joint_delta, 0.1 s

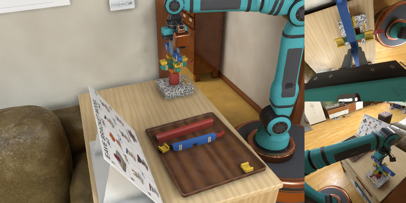R joints 19 -5 94 0 91 -106, 573 -171 221, 0 0 -100, -100 5 0, 17. Camera 1067 1052 764, -24 -82 -53, -95 32 -6

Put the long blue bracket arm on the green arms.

R501499506500496499492
